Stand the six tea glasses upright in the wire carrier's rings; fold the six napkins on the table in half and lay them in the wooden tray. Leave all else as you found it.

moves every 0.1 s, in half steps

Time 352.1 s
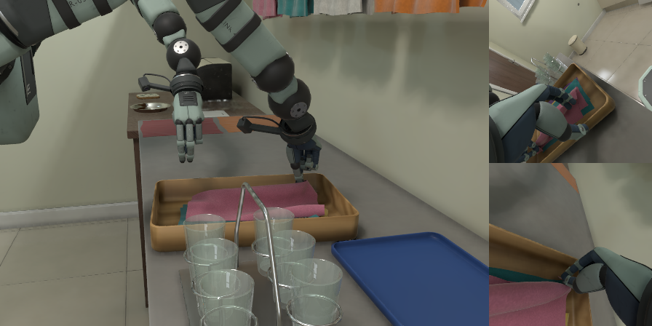C517 R525574462500600500544500590000t508537603i515541604m505538553r492536547e474478409 L471560467500600500479500598040t513487604i520434606m505434605r492466556e430466527

R497496498500468500500 L520498470
R497498498500472500500 L520498475
R497498498500476500500 L515498479
R498498499500482500500i505475484 L509498485
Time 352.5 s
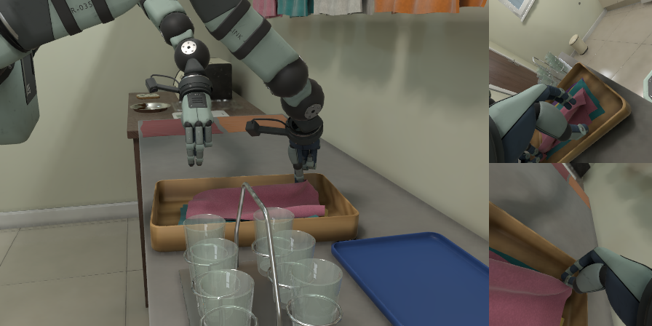C517 R525573461500600500520500598000t508538603i515540604m505538553r492536547e476481408 L477560460500600501479500598040t513487604i520434606m505434605r492466556e433467522

R498498499500486500500 L506498490
R496498500i505477485 L503498495
Rt507514492i502490493
Rt507512493i502492494
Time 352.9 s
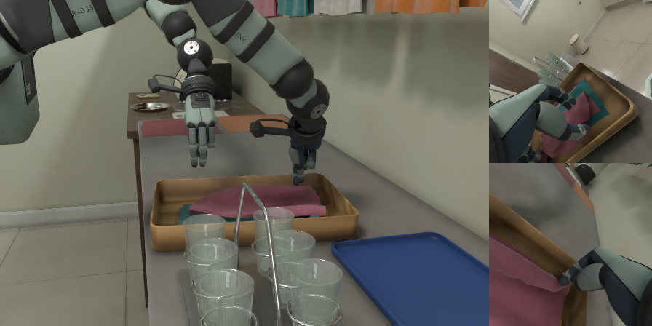C517 R525573461500600500514500599000t508549597i517527597m505539553r492536547e476482408 L478560459500600500479500598040t513487604i520434606m505434605r492466556e434468521

hold
Rt507511494
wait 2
Rt503483507i497516508m500498509r500498509
Rt503485507i497514508
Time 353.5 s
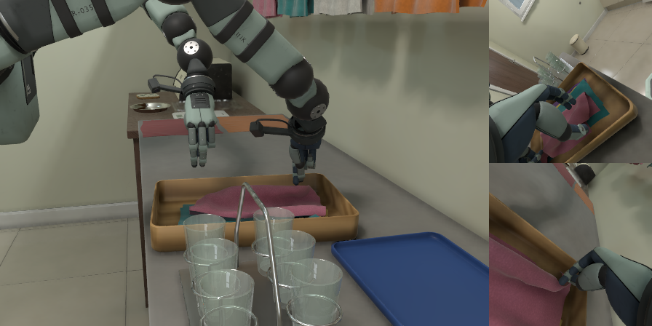C517 R525573461500600500514500599000t510549597i517527597m505539553r492536547e476482408 L478560459500600500479500598040t513487604i520434606m505434605r492466556e434468521

hold
R497498501i498507503
Rt505492504i499506503m500500501
Rt505494504
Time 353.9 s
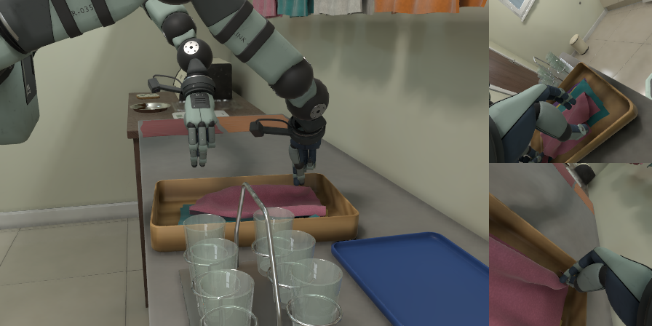C517 R525573461500600500514500599000t507542601i516532601m505537562r492534556e476482408 L478560459500600500479500598040t513487604i520434606m505434605r492466556e434468521

Rt505496504
Rt505493503i498513504
R497492501t506488502i498515504
R497486501t506488501i497517503
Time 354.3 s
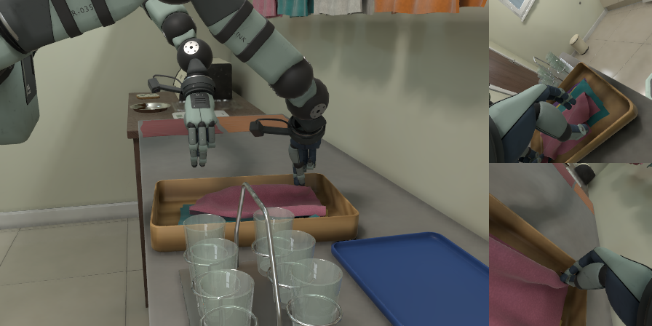C517 R525573461500600500514500599000t506540603i515537603m505537563r492534556e476482408 L478560459500600500479500598040t513487604i520434606m505434605r492466556e434468521

R497478498t505484502i497519503
R496474495t505483502i498518502
R495466492499498502500t502485500i499514500
R496462488499496502500t501487500i500512500
